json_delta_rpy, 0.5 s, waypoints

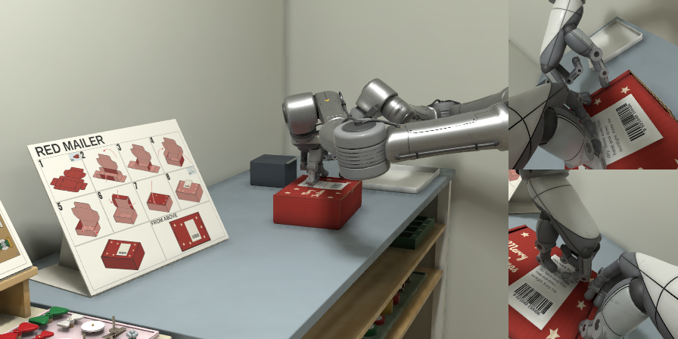R 612 -135 851, -1 18 -98, 100 9 0, 28, tips 15 27 135, 26 72 135, 7 70 134, -11 43 71. L 644 -57 834, 1 -2 -100, -4 100 -2, 1, tips 18 -38 121, 19 -64 122, 7 -47 76, -11 -44 68. Camera 222 1728 1259, 30 -93 -21, -95 -31 0

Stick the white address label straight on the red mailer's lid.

{"right": {"position": {"x": 1.0, "y": -1.2, "z": -10.5}, "rotation": {"roll": -0.2, "pitch": 0.0, "yaw": -0.1}, "grip": 0.13, "thumb": {"thumb_x": 0.9, "thumb_y": 6.8, "thumb_z": -1.3}, "index": {"index_x": -0.5, "index_y": -0.3, "index_z": 0.0}, "middle": {"middle_x": 0.0, "middle_y": 0.0, "middle_z": 0.7}, "ring": {"ring_x": 0.0, "ring_y": 0.2, "ring_z": -0.9}}, "left": {"position": {"x": -14.5, "y": 1.0, "z": -4.7}, "rotation": {"roll": 0.1, "pitch": 0.3, "yaw": 0.6}, "grip": 0.13, "thumb": {"thumb_x": -1.6, "thumb_y": 11.0, "thumb_z": 1.4}, "index": {"index_x": -1.5, "index_y": -10.4, "index_z": 1.8}, "middle": {"middle_x": 0.0, "middle_y": 0.3, "middle_z": 3.6}, "ring": {"ring_x": 0.0, "ring_y": 0.0, "ring_z": 3.0}}}
